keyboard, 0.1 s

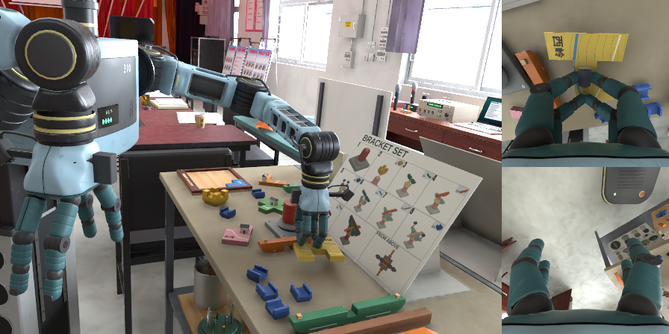R -186 247 438, 0 100 0, 19 0 98, 112, tips 19 -66 131, 19 66 131, -19 66 131, -19 -66 131. L 159 434 889, 0 100 0, 12 0 -99, 8, tips 19 11 130, 19 -13 131, -19 -5 128, -19 5 128. Base. Camera 503, 2 29 96, 100 -6 0

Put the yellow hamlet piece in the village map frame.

L> a3 r21 w14 q4 x8
